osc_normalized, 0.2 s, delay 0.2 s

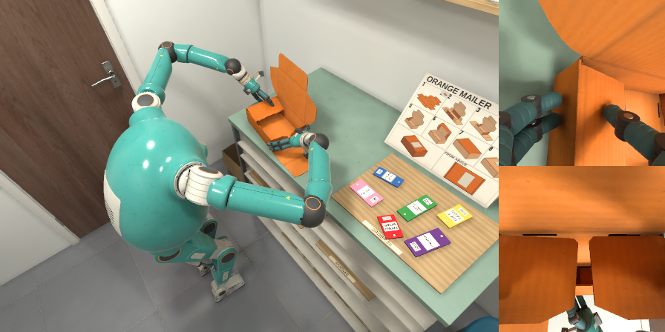R 519 -78 47, 6 85 -52, -100 6 -3, 126, tips 0 -94 133, 12 89 137, -12 93 134. L 579 139 68, 41 -45 -79, -12 -89 44, 42, tips 0 31 146, 12 -28 146, -12 -28 147. Base. Camera -59 -838 979, 29 59 -75, 82 -56 -12

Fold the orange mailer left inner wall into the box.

[0.000, 0.000, 0.000, 0.000, 0.000, 0.000, -1.00, 0.000, 0.000, 0.000, 0.000, 0.000, 0.000, 0.000, 0.000, 0.000, 0.000, -0.014, -0.033, 0.218, -0.025, 0.009, 0.36, 0.000, 0.000, 0.000, 0.000, 0.000, 0.000, 0.000, 0.000, 0.000, 0.000, 0.000, 0.000]
